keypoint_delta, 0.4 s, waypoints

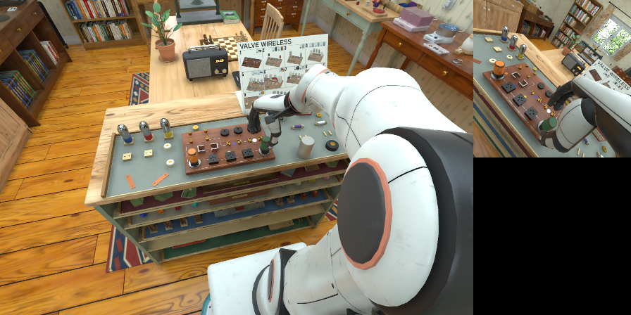R 90 534 532, -3 100 0, -49 -2 87, 64, tips 22 24 176, 34 109 178, 9 109 178, -14 57 94, -30 55 84. Base. Camera 673, 0 77 63, 100 0 0

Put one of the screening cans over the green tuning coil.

R655506525487500487525502512t500501500i500499501m500500500r500500500l501499499 B500500500
